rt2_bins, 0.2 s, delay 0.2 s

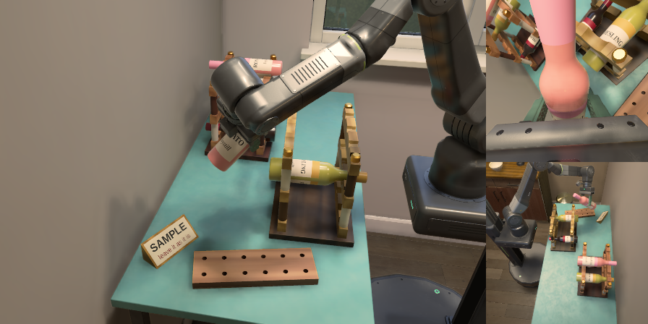R 597 168 276, 4 -59 -81, -73 53 -42, 58. Base. Camera 452 985 757, 15 -82 -55, -98 -19 1

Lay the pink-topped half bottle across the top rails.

0 110 111 133 144 108 113 145 128 128 128
